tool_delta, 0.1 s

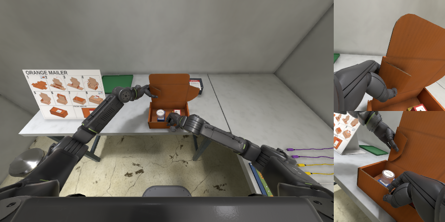R 5 544 338, -42 90 3, -22 -14 96, 0, tips 13 33 104, 18 44 106, 2 40 105, -10 37 102, -23 40 92. L -60 451 478, 81 59 0, 1 0 -100, 15, tips 12 -24 103, 17 -51 105, 3 -52 105, -11 -55 101, -24 -73 92. Base. Head 0 52. Camera 1449, 0 78 62, 100 0 0

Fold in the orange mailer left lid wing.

R499500502500500500500t499530483i497476486m502493496r502494497l500500500 L496500496500500500529t500518500i500480499m500484499r500488501l501491497 B500500500
